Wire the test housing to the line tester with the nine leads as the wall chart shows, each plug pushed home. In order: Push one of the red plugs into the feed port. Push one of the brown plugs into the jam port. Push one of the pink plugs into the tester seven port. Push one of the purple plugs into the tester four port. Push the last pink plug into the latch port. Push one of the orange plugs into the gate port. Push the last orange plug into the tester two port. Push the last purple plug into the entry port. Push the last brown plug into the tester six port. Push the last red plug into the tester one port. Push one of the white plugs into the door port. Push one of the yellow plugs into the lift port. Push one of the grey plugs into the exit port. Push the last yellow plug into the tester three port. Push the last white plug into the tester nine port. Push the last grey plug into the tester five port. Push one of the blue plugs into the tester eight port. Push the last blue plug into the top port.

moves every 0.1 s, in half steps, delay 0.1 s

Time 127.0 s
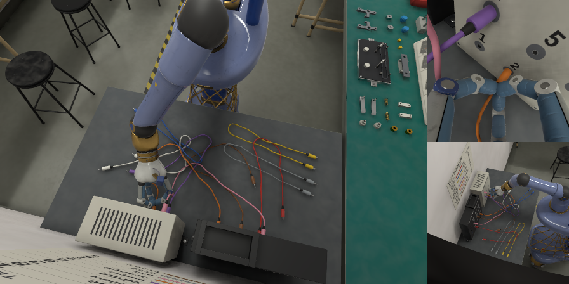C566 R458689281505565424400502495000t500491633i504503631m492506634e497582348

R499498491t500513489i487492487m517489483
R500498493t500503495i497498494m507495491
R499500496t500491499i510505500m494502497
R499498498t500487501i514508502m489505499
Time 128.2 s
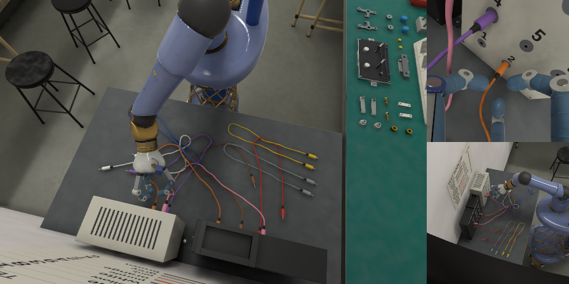C566 R458681289505564423400502496024t500481632i517510633m482511632e498574353

R494438539t500504500i495497500m504498500e503444538
R492434536503502500500t500503500i495498500m504498500
R491436531507508502500t500503500i495498500m504498500
R490444530512514503500t500504500i495498500m504497500
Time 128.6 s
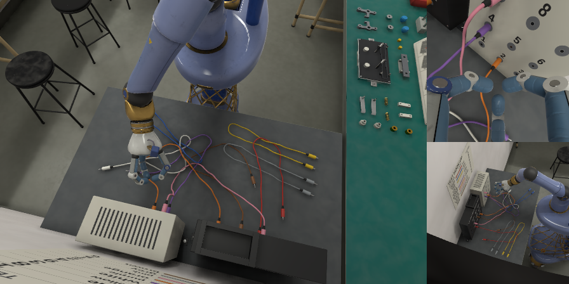C566 R456669296503565424400502497015t500485632i512507633m486509632e498565359

R488456524518524504500t500504500i496497500m504497500
R485468521524532505500t500504500i496497500m504497500
R485484516528542504500t500504500i495497499m504498500
R482494513531550505500t500504500m504498500e492470540
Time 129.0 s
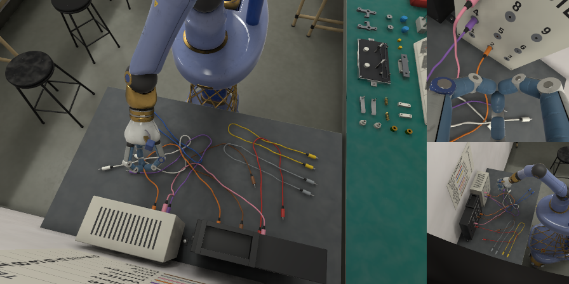C566 R453661302487574434401498517004t500489632i507504633m491505632e501552372

R480500510530554508500t500505500i497498500m504498500e458476531
R476500508526556508500t500505500m504497500e451490514
R476502508523558508500t500502499i497498498m503499498e477508489
R484510512524558505500t500503498i494497496m504497497
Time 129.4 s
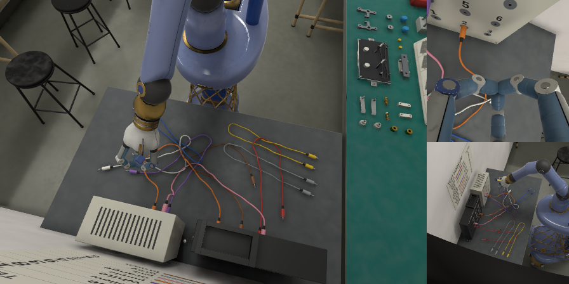C566 R447662305460585464419486557000t500493634i506504634m493504634e495549377

R485510511521558505500t500503497m505497496
R481512511515558504500
R480520510511554505500e521542450
R483528507509546506500e529548449
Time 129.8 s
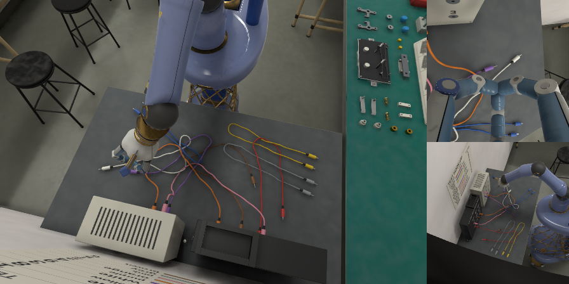C566 R443664309450586490445478581000t500493633i505504634m493504633e496553371

R488538507506538505500e531550450
R489548505502528503500e527552453
R492562503501516502500i495497496m504498497e528554457
R497572502i496497497e531558460
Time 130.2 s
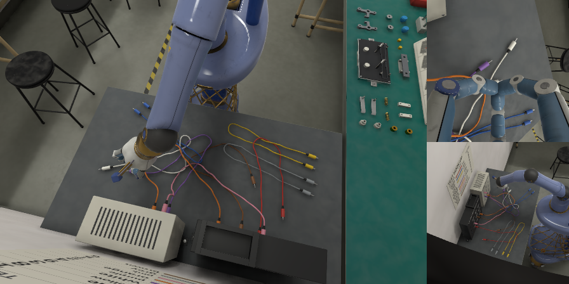C566 R441673310448585506468473591000t500493633i505504634m493504633e502564360

R498578501t500500499i499499498m501499498e532562462
R498576501498500501500t500495499i504503498m497502499e531562465
R498566501t500492500i508505499m494503500e524554472
R501550502t500493500m494503500e517544480
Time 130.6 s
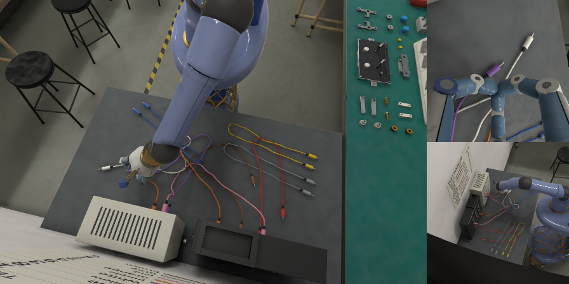C566 R440690310448585508469473591003t500490632i507505632m492505632e508577352

R501528502
hold
hold
Ri500499500
R498500501
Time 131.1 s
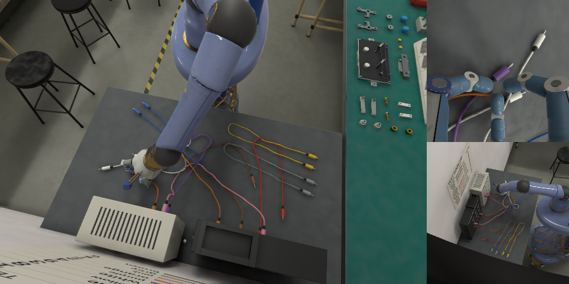C566 R441695310448585507469474591016t500484633i514508633m486507633e510583349

R497504500500502500500
R496508501501504502500
R496510501503504500500
R494510499502504499500e502516493
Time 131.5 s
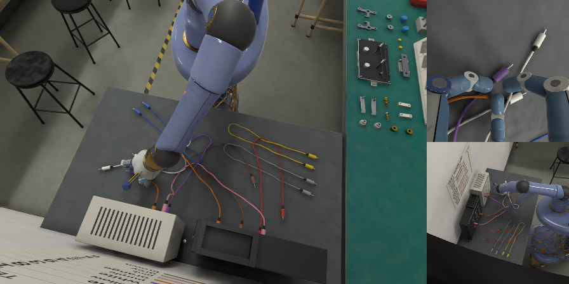C566 R440696311447585508471473592015t500484633i513508633m486507633e510584348

R494508499500504500500
R496510501500504500500
R497510500
R497510500500502500500
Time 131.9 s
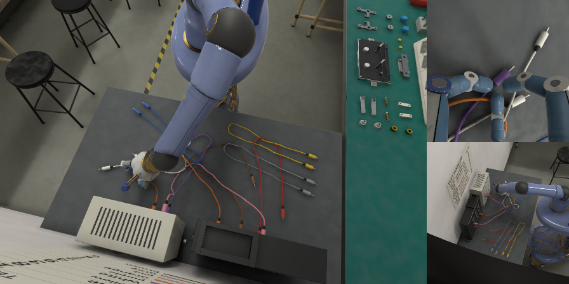C566 R439698311448585510474472592015t500484633i513508633m486507633e510587347

R498510501m500501500
R498510501
R500512500m500501500
R500500500
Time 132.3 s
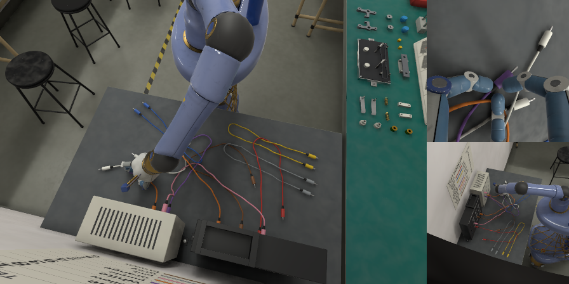C566 R439700310448585511474472593015t500484633i513508633m487508632e510589346

Rm499500501
R498500501m499500502
hold
Rm499500502
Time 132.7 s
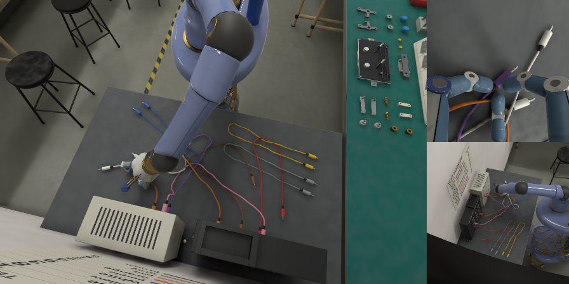C566 R439700311448585511474472593015t500484633i513508633m488508632e510589346

hold
Rt500502500i498499500m501499501
R498502501t500505500i495498500m504497500
R498506501t500505500m504497500
Rt500505500i495497500m505497500
